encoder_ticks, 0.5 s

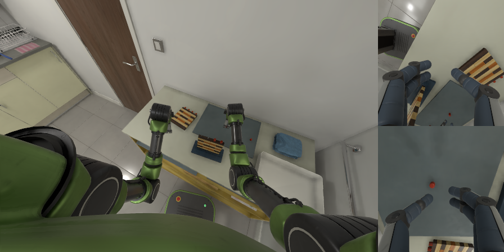R joints -9 22 83 -11 -68 -163, 660 -144 79, -2 0 -100, -99 13 2, 28, tips 0 -23 146, 12 22 147, -12 22 146. L joints -3 2 131 -11 -94 -167, 480 221 190, 0 0 -100, 97 26 0, 35, tips 0 27 145, 12 -25 146, -12 -25 147. Torso joints 712. Base. Camera 103 15 835, 53 11 -84, 21 -98 0
1940,2301,2992,1918,1279,198,28,0,-23,146,12,22,147,-12,22,146,2012,2071,3533,1918,982,153,35,0,27,145,12,-25,146,-12,-25,147,712,0,0,2048

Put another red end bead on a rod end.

1953,2326,2904,1919,1354,196,28,0,-24,145,12,22,146,-12,23,146,2012,2071,3533,1918,982,153,35,0,27,145,12,-26,146,-12,-26,146,713,0,0,2048
